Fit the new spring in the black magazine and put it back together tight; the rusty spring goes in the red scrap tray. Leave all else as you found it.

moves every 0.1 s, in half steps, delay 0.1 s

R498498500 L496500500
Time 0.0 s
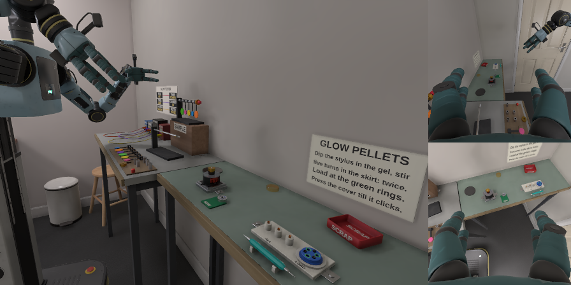C513 R439492390566573518527500404112t519434631i519566631m481566631r481434631e339464340 L419481511554512417416504446112t519566631i519434631m481434631r481566631e335528564

hold
hold
L498498502
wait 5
Rt500501500i500499500m500499500r500501500
R496496500t500512500i500488500m500488500r500512500
R496492502
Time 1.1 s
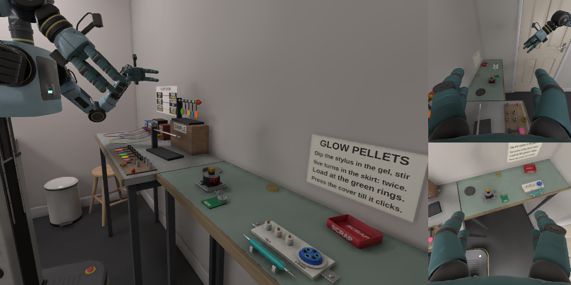C513 R439492390566573518527500404112t519435631i519565631m481565631r481435631e339464340 L419481511554512417416504446112t519566631i519434631m481434631r481566631e336528564

Rt500511500i500489500m500489500r500511500
Rt500511499i500490499m500490499r500510499
Rt500511497i500490499m500490499r500510499
Rt500511492i500489495m500489495r500511495
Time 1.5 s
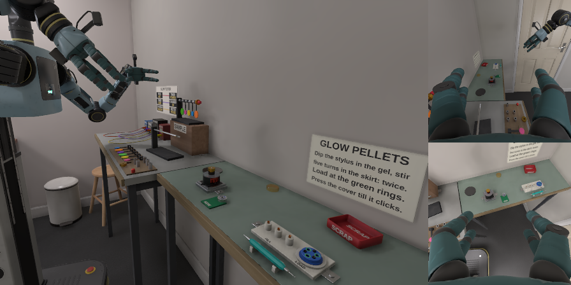C513 R439492390566573518527500404083t519451631i519550631m481550631r481450631e339464340 L419481511554512417416504446112t519566631i519434631m481434631r481566631e336528564

Rt500517483i500488487m500488487r500512487
Rt500515484i500483483m500483483r500517483
Rt500511488i500486485m500486485r500514485
R496498500t500508493i500489489m500489489r500511489
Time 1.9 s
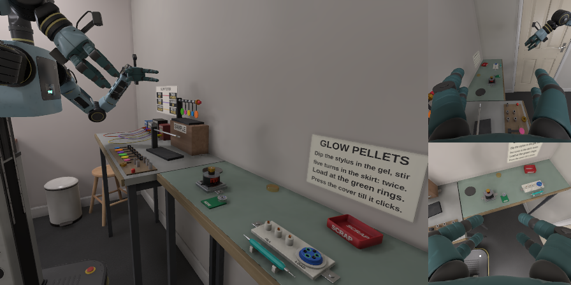C513 R439492390566573518527500404047t519471614i519533619m481533619r481467619e339464340 L419481511554512417416504446112t519566631i519434631m481434631r481566631e336528564

R494496499t500502497i500493493m500493493r500507493
Rt500502498i500498497m500498497r500502497
R496498500t500501499i500498498m500498498r500502498
Rt500502499i500498499m500498499r500502499
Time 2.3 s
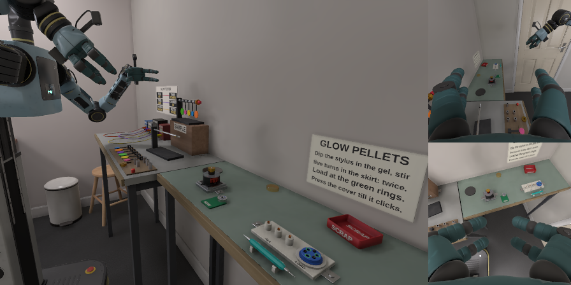C513 R438491390566573518527500404034t519475610i519525610m481525610r481475610e338464340 L419481511554512417416504446112t519566631i519434631m481434631r481566631e336528564

Rt500507496i500490495m500490495r500510495
Rt500503498i500497498m500497498r500503498
Rt500499501i500501500m500501500r500499500 B500498501
B501493505
B502485510
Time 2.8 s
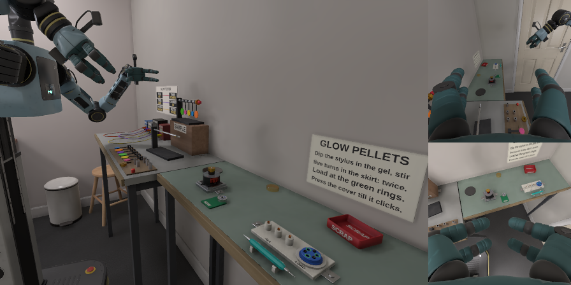C513 R439491390566573518527500404026t519479608i519521608m481521608r481479608e339464339 L419481511554512417416504446112t519566631i519434631m481434631r481566631e336528564

B502476516
B503468521
B504462526
B505456530
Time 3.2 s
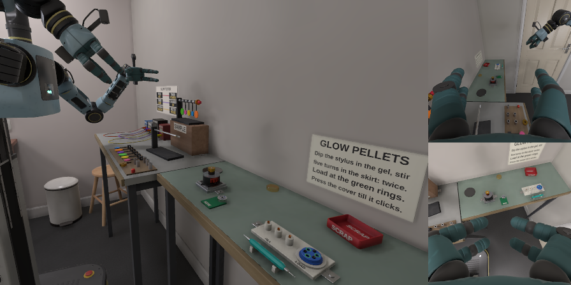C513 R447491386565573522532500405030t519477609i519523609m481523609r481477609e352464328 L421481506559512420419504441112t519566631i519434631m481434631r481566631e334528552

B506450534
L500500498 B507445538
B507441540
B507439542
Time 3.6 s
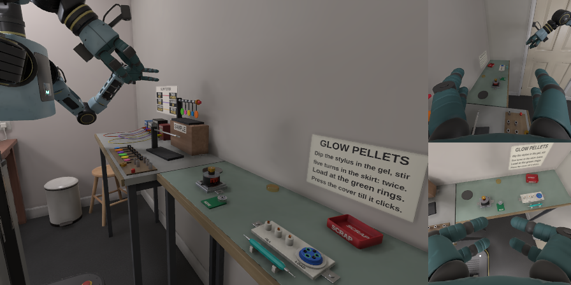C513 R461491380562573527541500409030t519477609i519523609m481523609r481477609e370464316 L424481498566512426425504434112t519566631i519434631m481434631r481566631e334528537

B508437543
B508436544
B508436544
B508437543
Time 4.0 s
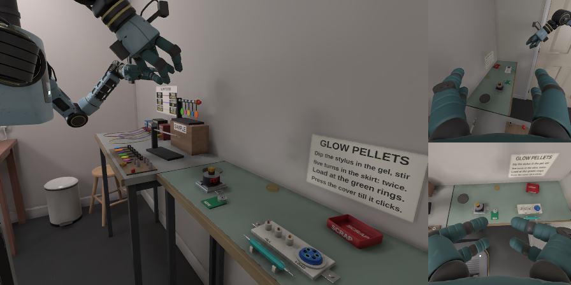C513 R482491374558573535552500415030t519477609i519523609m481523609r481477609e400464299 L430481485575512435434504425112t519566631i519434631m481434631r481566631e335528513

B508439541
B507443539
B506448536
B506453532
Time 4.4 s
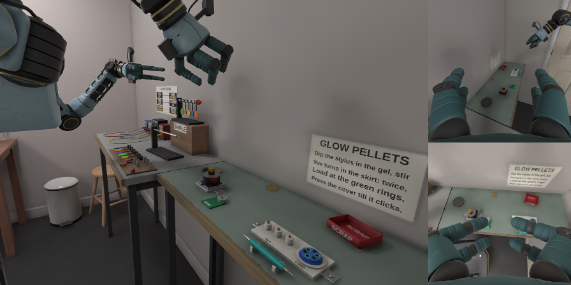C513 R506492370552573543564500423030t519477609i519523609m481523609r481477609e438464284 L439481474583513446445504416112t519566631i519434631m481434631r481566631e341528486

B505458528
B504464524
B503472519
B502480514
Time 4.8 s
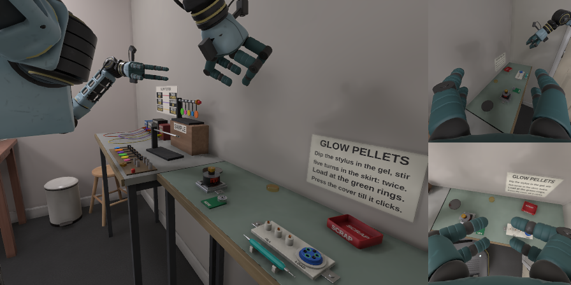C513 R518492370549573547569500428030t519477609i519523609m481523609r481477609e454464279 L444481468587513452452504413112t519566631i519434631m481434631r481566631e345528475

B501488509
hold
hold
hold
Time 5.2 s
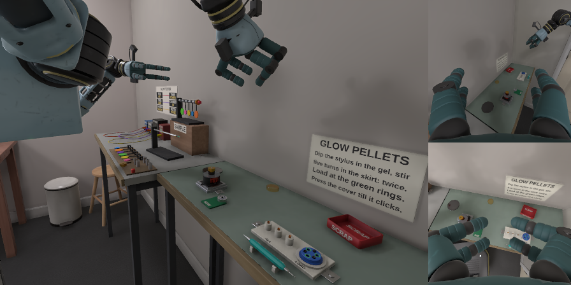C513 R523492371548573548571500430030t519477609i519523609m481523609r481477609e461464278 L446481466588512455454504411112t519566631i519434631m481434631r481566631e347528470

hold
hold
hold
R498502502502500502500
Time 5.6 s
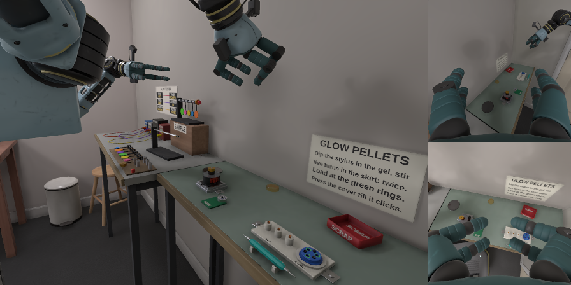C513 R523491371548573548571500430030t519477609i519523609m481523609r481477609e461464278 L446481467588512455454504411112t519566631i519434631m481434631r481566631e347528471

R497510512503502508500e522512501
R497522526508502515500e543526507
R499536542509504523500e571536517
R495548558510504531500e587544527
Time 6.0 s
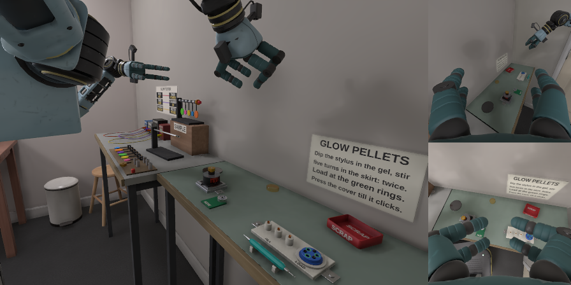C513 R523494374544575550570507429030t519477609i519523609m481523609r481477609e468468279 L445481467588512455454504411112t519566631i519434631m481434631r481566631e347528471

R487560575508504537500e605548545
R477568590503504539500e614550560
R466576603495504538500e623546585
R453578609488502535500e622536605
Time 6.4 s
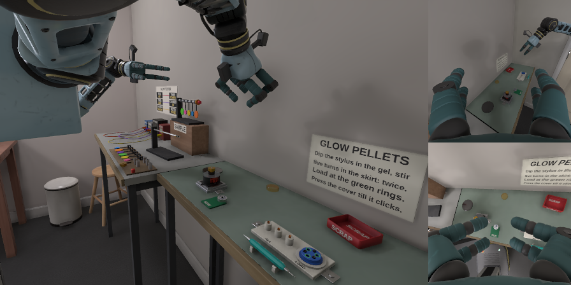C513 R521504386529580553566524428030t519477609i519523609m481523609r481477609e483475285 L446481466588513455454504411112t519566631i519434631m481434631r481566631e347528471

R443580610481502528500e612526624
R435576603474504517500e596512636 Le498500500
R434572593471506507500e578498642
R440562577470506496500e560486642
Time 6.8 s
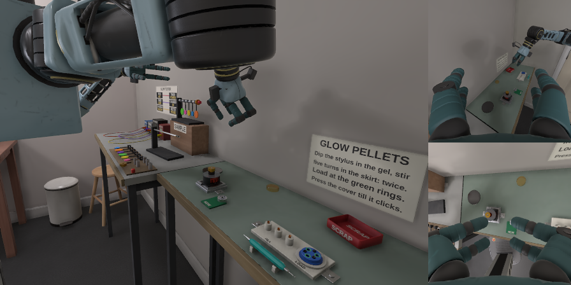C513 R511521408513590541559526423031t519477609i519523609m481523609r481477609e507480313 L446481467588512455454504411112t519566631i519434631m481434631r481566631e346528471

R448554562473506489500e540478634
R458544549476506483500e526476620
R469532537482506480500e515476596
R481522524488504482500e505480573
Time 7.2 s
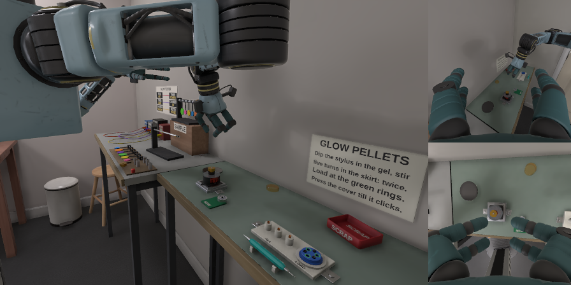C513 R503530418519595526557511418031t519477609i519523609m481523609r481477609e513477330 L446481467588512455454504411112t519566631i519434631m481434631r481566631e346527471

R488514513491504487500e502484547
hold
R498502500
hold
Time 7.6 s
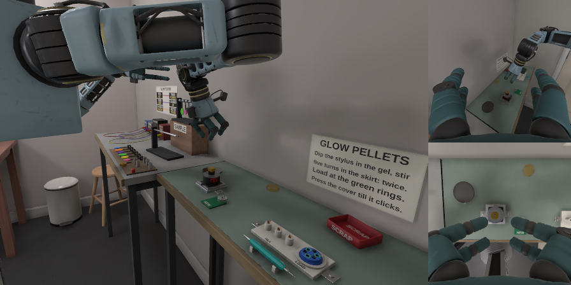C513 R501533422528594518555500416031t519477609i519523609m481523609r481477609e513474341 L445481467588512455454504411112t519566631i519434631m481434631r481566631e346528471

hold
R500502498504508502500
R502506498505522507500
R504514497509544513500
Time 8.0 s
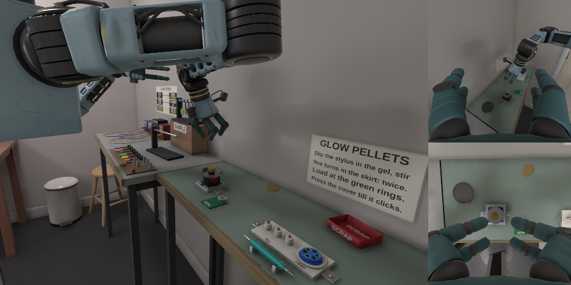C513 R501534422528594519550502414031t519477609i519523609m481523609r481477609e514474341 L446481467588512455454504411112t519566631i519434631m481434631r481566631e346528471

R507520495514566520500
R507528493517588524500
R505534491517604528500
R503536492517612528500
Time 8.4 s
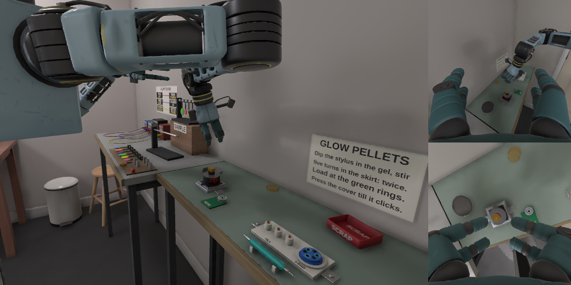C513 R502538421523596515510513401031t519477609i519523609m481523609r481477609e514477340 L446481467588512455454504411112t519566631i519434631m481434631r481566631e346528471

R501536492515614528500e499516508
R497538494513616526500e501514508
R493536495509616525500e503514510
R490536497507616523500
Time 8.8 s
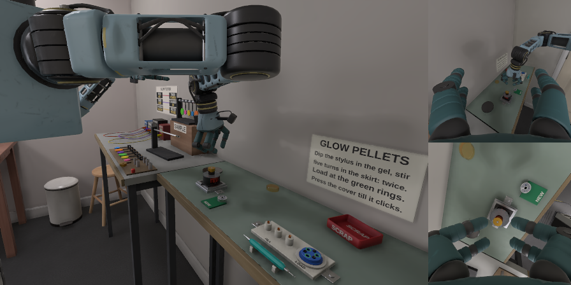C513 R502545420516598510440518422031t519477609i519523609m481523609r481477609e514480341 L446481467588512455454504411112t519566631i519434631m481434631r481566631e347528471

R488534499505618523500
R488534503504618521500
R485532504500616518500
R487530509498606516500
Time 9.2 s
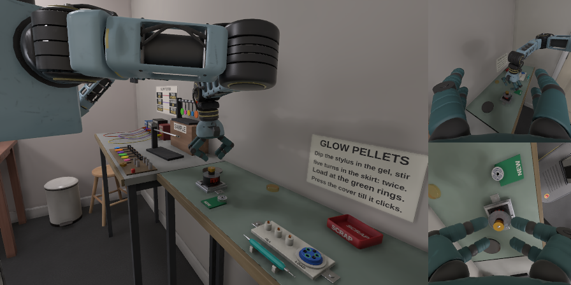C513 R500552420506600504400506493031t519477609i519523609m481523609r481477609e514485344 L446481467588512455454504411112t519566631i519434631m481434631r481566631e346528471

R487524509497594512500e497514526
R489516507497570508500e497508522
R494510503497546506500e498504516
R498506502500524502500e499504508
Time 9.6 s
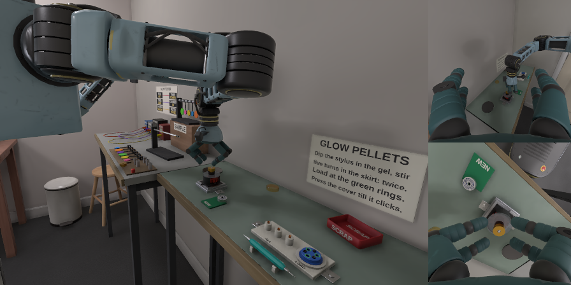C513 R498556421501600500407501537031t519477609i519523609m481523609r481477609e514487347 L446481467588512455454504411112t519566631i519434631m481434631r481566631e346527470

hold
hold
R498498498
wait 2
R498502500500508500500
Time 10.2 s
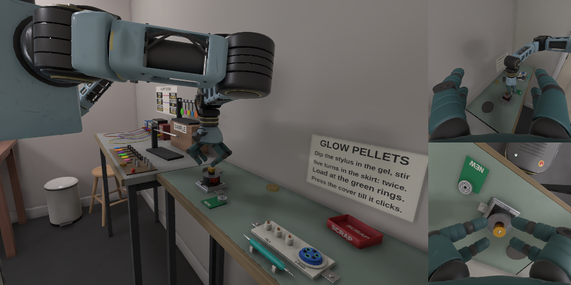C513 R498556422500600500410500544031t519477609i519523609m481523609r481477609e513487348 L446481467588512455454504411112t519566631i519434631m481434631r481566631e346527471

R496506500500518500500
R494512501500534500500
R492516503500550500500
R491520505500560500500
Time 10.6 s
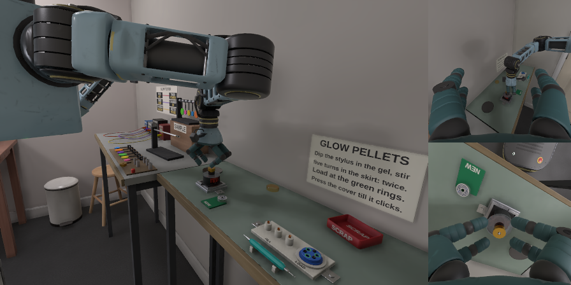C513 R497557422500600500415500553031t519477609i519523609m481523609r481477609e513488348 L446481467588512455454504411112t519566631i519434631m481434631r481566631e346527471

R491520505502562500500
R494516503502550500500
R496510502500534500500
R498506500500518500500
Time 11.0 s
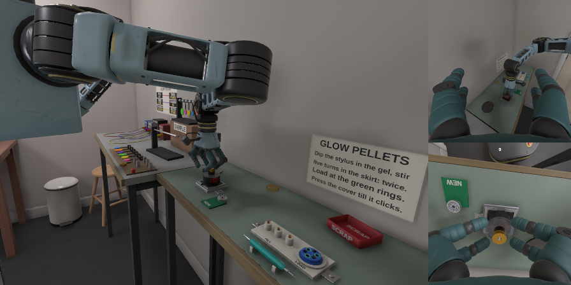C513 R496561423500600500439500579031t519477609i519523609m481523609r481477609e513490350 L446481467588512455454504411112t519566631i519434631m481434631r481566631e346527471

hold
hold
hold
R498498498500496500500t500506499i500494500m500494500r500506500
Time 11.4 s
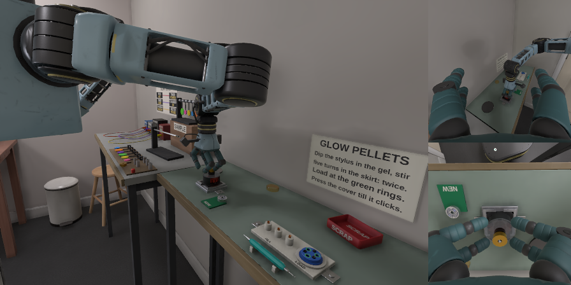C513 R496562423500600500446500584031t519477609i519523609m481523609r481477609e513491350 L446481467588512455454504411112t519566631i519434631m481434631r481566631e346527471

R500498498500494500500t500502499i500497499m500497499r500503499
Rt500507495i500489494m500489494r500511494
Rt500505500i500495500m500495500r500505500
Rt500504502
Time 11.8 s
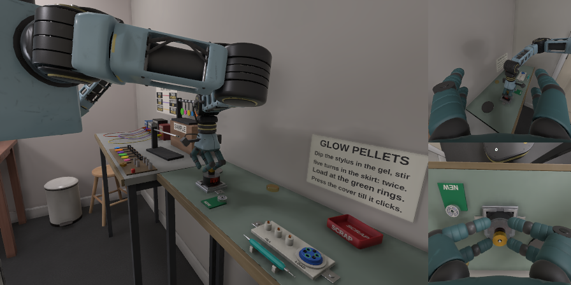C513 R496562423500600500444500583016t519483607i519515606m481515606r481485606e513491350 L446481467588512455454504411112t519566631i519434631m481434631r481566631e346527471

R498500498500496500500t500503502i500498503m500503503r500497503
R500500496500476500500t500501499i500497499m500497499r500503499e502490498
R503502492500452500500t500508494i500487492m500487492r500513492
R509500489500416500500t500512490i500482484m500480484r500520485
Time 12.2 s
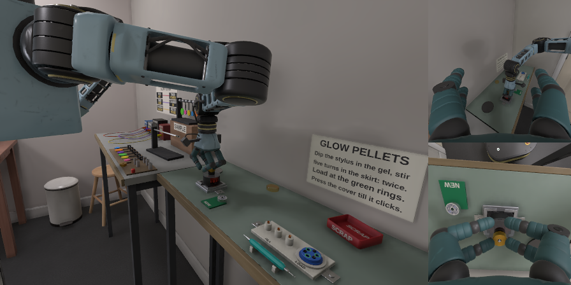C513 R497562423500600500433500574008t519487607i519511606m481515608r481485608e513489350 L445481467588512455454504411112t519566631i519434631m481434631r481566631e346528471

R514500488500388500500t500510493i500486488m500481486r500519486
R518502488500372500500t500504497i500495498m500483488r500517488
R521502492500366500500t500495505i500510509m500497501r500503501
R521502496498366500500t500494505i500511508r500503501
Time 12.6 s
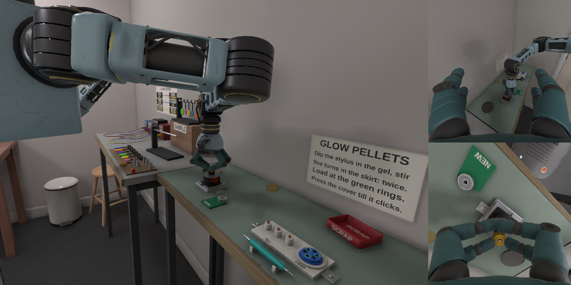C513 R499562421500600501402500520000t519492605i519503602m481515609r481485608e513489348 L446481467588512455454504411112t519566631i519434631m481434631r481566631e346528471

R522502503498364500500i500509506e499494508
R519504506498364498500m500496500r500504500e498494514
R517504510500364498500t500499500i500501501e500490516
R514504514500366498500t500501500r500505500
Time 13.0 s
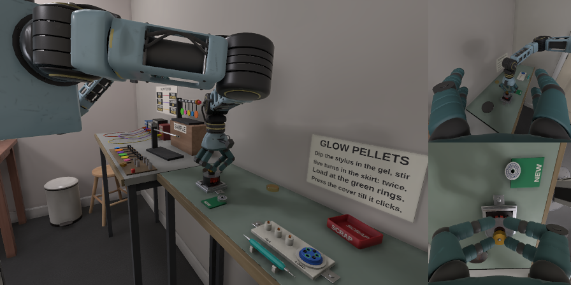C513 R504561423500600501427500431010t519487609i519513609m481514610r481485610e513487349 L445481467588512455454504411112t519566631i519434631m481434631r481566631e346527470

R510504517500364500500t500501500m500496499
R506506521498364498500m500495498r500506499
R500506520500364498500r500506498
R496506520500366498500r500506498
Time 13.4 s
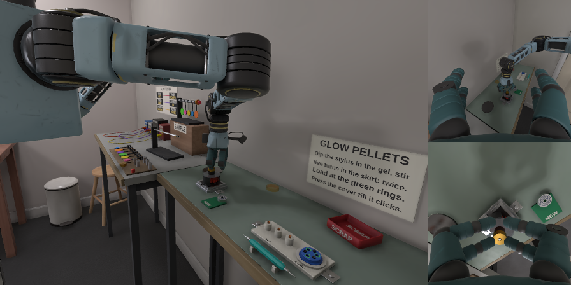C513 R505561426499600500504500400010t519487609i519513609m481515611r481485610e513487352 L445481467588512455454504411112t519566631i519434631m481434631r481566631e347528471

R492506519500364498500m500494497r500507498
R486506516500364498500r500507497e495494526
R482506514500364498500m500493496
R479506510500366500500r500508497
